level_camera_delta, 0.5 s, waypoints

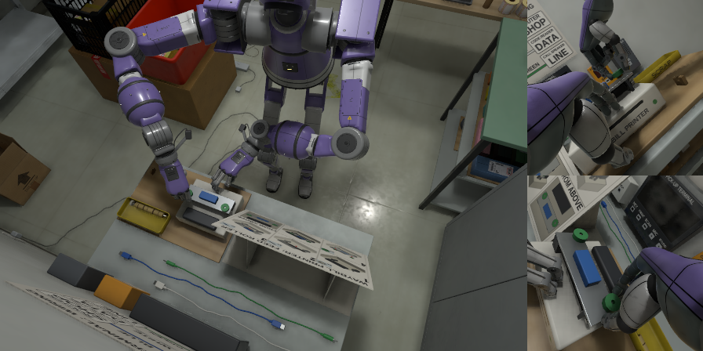R -304 977 440, 0 100 1, 29 2 -96, 18, tips 15 24 124, 15 70 125, 6 43 70, -10 40 63. L -199 1034 496, -36 85 -38, 58 52 62, 60, tips 15 -10 124, 24 -85 125, 6 -85 125, -10 -40 66. Base. Camera 1086, -5 89 45, 100 6 0

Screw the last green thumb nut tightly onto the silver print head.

R500500499500409499501t500500500i500500500m500501503r500500503 L500500500500500500499t500500500i500500500m500500500r500500500
